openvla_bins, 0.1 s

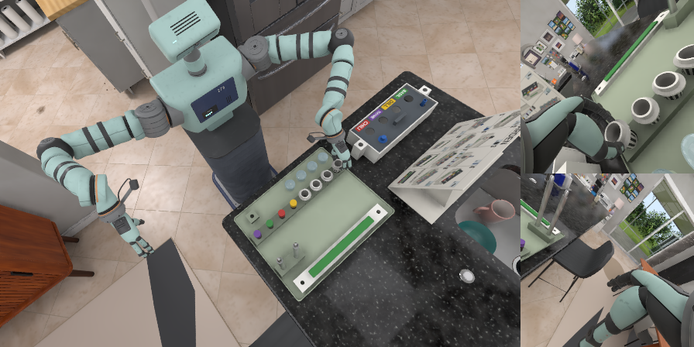R -335 185 759, 13 42 90, 44 79 -43, 81, tips 13 -10 103, 18 89 104, 3 90 105. L 302 -39 991, 14 42 90, -59 -70 41, 31, tips 13 -17 104, 20 -59 106, 6 -61 105. Base. Camera 1904, -13 -42 -90

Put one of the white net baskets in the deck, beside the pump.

128 128 128 128 128 128 255 128 128 128 128 128 128 128 128 128 129 120 118 128 128 127 50 128 129 128 128 128 128 128 128 128 128 128 128
